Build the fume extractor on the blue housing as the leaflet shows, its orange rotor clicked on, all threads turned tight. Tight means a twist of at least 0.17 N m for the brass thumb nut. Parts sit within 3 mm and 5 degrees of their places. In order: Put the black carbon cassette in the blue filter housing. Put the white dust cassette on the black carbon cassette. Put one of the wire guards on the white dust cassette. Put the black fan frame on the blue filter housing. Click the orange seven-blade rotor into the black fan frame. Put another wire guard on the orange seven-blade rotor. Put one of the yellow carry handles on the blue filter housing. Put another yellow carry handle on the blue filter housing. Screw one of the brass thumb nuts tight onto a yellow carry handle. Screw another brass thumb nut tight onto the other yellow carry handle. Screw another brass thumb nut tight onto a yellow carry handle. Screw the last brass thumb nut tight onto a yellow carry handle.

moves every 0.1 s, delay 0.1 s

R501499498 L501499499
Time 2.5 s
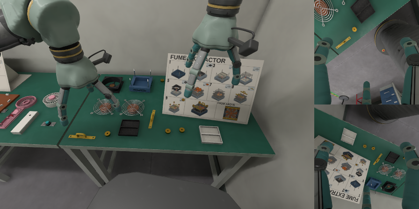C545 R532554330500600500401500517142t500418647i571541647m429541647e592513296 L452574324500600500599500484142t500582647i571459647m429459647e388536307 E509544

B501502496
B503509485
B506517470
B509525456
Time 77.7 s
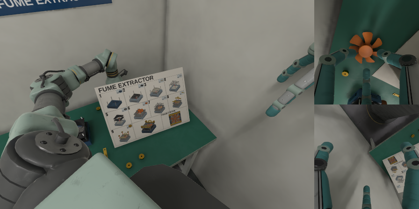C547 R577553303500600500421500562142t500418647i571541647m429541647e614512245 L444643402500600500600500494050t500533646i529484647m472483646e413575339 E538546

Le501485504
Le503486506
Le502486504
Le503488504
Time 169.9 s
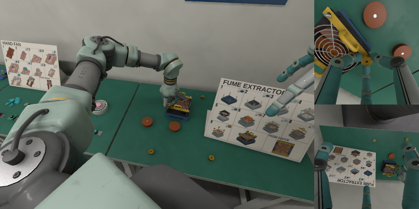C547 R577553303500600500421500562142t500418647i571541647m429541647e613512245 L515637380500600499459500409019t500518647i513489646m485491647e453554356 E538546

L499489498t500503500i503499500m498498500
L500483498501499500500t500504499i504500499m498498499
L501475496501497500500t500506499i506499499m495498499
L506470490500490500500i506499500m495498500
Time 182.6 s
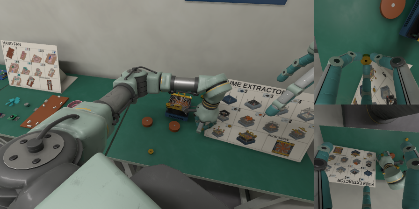C547 R577553303500600500421500562142t500418647i571541647m429541647e613512245 L548633347500600500438500579019t500517646i516491646m485491646e476577351 E538546

L471480565500440500500
L471481565500440500500e485485506
L471483565501440501500
L471485565501439501500i493503497m508504497
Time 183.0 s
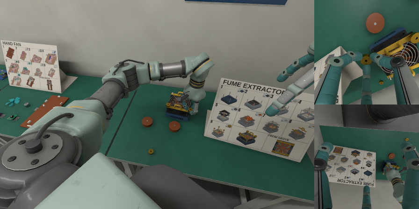C547 R577553303500600500421500562142t500418647i571541647m429541647e613512245 L539627370500600499402500520019t500517646i516491646m485491646e469572353 E538546

L471488565501439500500
L472491563501440500500
L474496557501446500500
L477502549501453500500t500494497i492504496m510505495
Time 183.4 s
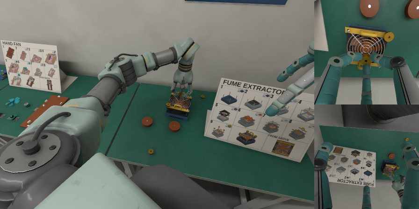C547 R577553303500600500421500562142t500418647i571541647m429541647e613512245 L529624392500600500413500451020t500517646i516491646m485491647e470570354 E538546

L483508535501466500500t500493497i491504496m511506494
L489512521501479500500t500492496i490505495m512506493e517498499
L495509509501490500500m512506494e513500499
Lt500495498i493503497m508504496
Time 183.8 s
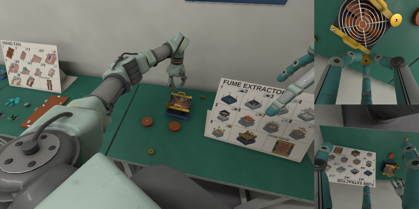C547 R577553303500600500421500562142t500418647i571541647m429541647e613512245 L523627404500600499438499422019t500516646i516491646m485491646e474569353 E538546

hold
hold
hold
L500498497500500500500
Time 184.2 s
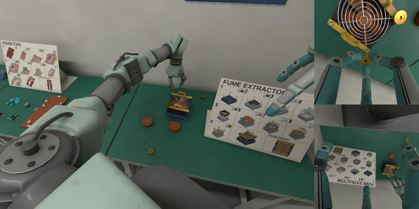C547 R577553303500600500421500562142t500418647i571541647m429541647e613512245 L523628405500600500439500421019t500516646i516491646m485490646e474569353 E538546

L500499497500499500500
L500502496500494500500
L500505496500489500500
L500508496500485500500
L500509497500485500500
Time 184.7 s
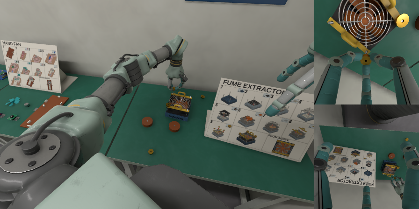C547 R577553303500600500421500562142t500418647i571541647m429541647e613512245 L523630404500600500448500415019t500516646i516491646m485490646e474571353 E538546

L500508497500489500500
L500506498501494500500
L500504498
L500502498
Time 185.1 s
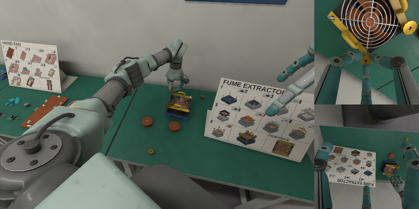C547 R577553303500600500421500562142t500418647i571541647m429541647e613512245 L523633404500600500456500410019t500516646i516491646m485490646e475573352 E538546

L499502498i492502497
L499502498
hold
hold
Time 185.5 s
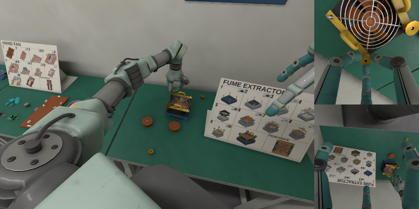C547 R577553303500600500421500562142t500418647i571541647m429541647e613512245 L523634405500600500456500410020t500516646i516490646m485490646e475574352 E538546

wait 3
L500498497
L501497496
hold
hold
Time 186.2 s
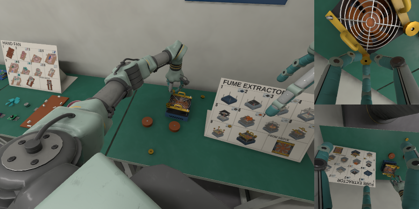C547 R577553303500600500421500562142t500418647i571541647m429541647e613512245 L523634404500600500456500410020t500516646i516490646m485490646e474574352 E538546

L500498497
hold
hold
L500499497500508500500
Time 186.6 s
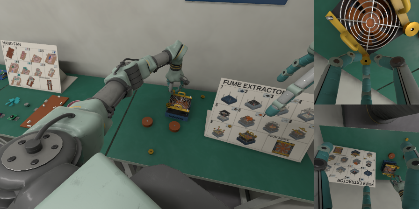C547 R577553303500600500421500562142t500418647i571541647m429541647e613512245 L523634404500600500456500410020t500516646i516490646m484490646e474574352 E538546

L499501497500518500500
L499501498500538500500
L499501498500556500500
L499500498499568500500t500495498i493504497m510505496
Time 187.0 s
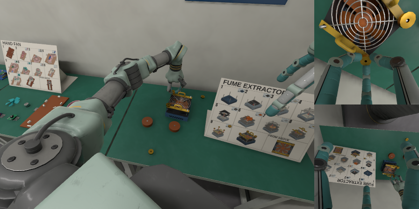C547 R577553303500600500421500562142t500418647i571541647m429541647e613512245 L523635404500600500427500431020t500516646i515489646m484490646e474573353 E538546

L499499498500573500500t500494497i493505496m512505494
L499500498500575500500t500493497i493507496m514505494
L499499499500576500500i492506496
L499498499500576500500m513505494
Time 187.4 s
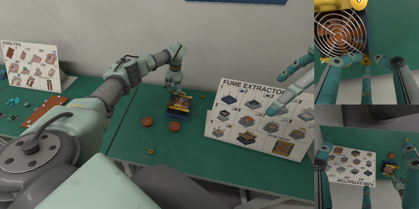C547 R577553303500600500421500562142t500418647i571541647m429541647e613512245 L523635404500600500401500510019t500516646i515490646m484491646e473570353 E538546

L499498499500576500500i492505496
L499498499500576500500t500492496m513505494
L500498499501576500500
L500498499501576500500
